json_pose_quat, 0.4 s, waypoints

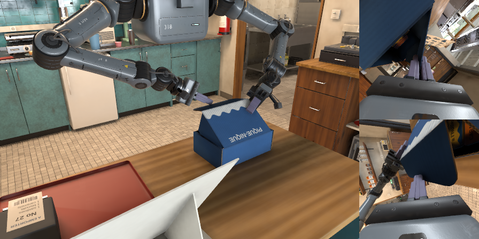R 313 -32 170, 30 82 -49, 1 -52 -85, 0. L 426 74 143, 35 -88 -33, 60 -7 80, 9. Base. Camera 1086 -636 537, -78 47 -41, 53 85 -2
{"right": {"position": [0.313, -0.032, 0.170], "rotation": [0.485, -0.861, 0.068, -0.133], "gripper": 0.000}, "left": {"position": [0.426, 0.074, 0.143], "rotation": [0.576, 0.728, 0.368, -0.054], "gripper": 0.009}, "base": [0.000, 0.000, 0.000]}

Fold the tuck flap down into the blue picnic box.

{"right": {"position": [0.359, -0.028, 0.128], "rotation": [0.391, -0.905, 0.062, -0.158]}, "left": {"rotation": [0.574, 0.728, 0.370, -0.057], "gripper": 0.000}}
